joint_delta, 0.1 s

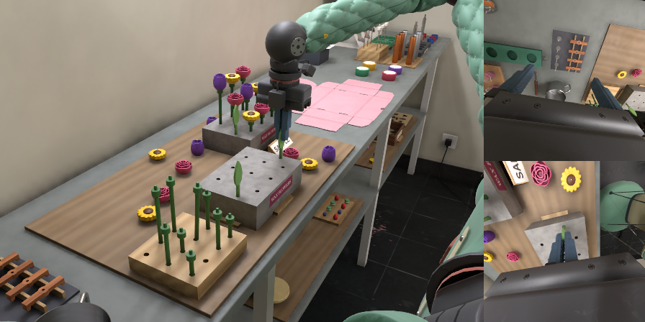R joints 140 50 -126 128 -63 77 -29, 572 -205 131, 0 0 -100, -100 -7 0, 4. L joints 130 55 -111 92 112 -102 35, 767 417 280, 0 0 -100, 0 -100 0, 110. Torso joints 469. Camera 102 621 565, 51 -72 -47, -82 -58 0

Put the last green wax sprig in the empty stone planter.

R503498496500501497499496
